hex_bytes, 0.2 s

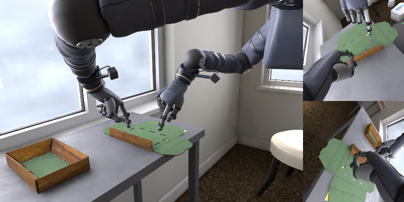R 56 270 765, -11 96 26, -73 10 -67, 0, tips 33 78 95, 29 110 121, 5 40 64, -10 37 59, -22 38 55. L -135 265 694, -6 98 -17, -57 -18 -80, 0, tips 33 -78 95, 29 -110 121, 5 -40 64, -10 -37 59, -22 -38 54. Camera 1115, -1 25 97, 100 4 0

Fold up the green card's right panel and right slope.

9777487AD7F768982CFFF800800800800800800800800800800800800800800800A036E580E7AB882814FFF800800800800800800800800800800800800800800800
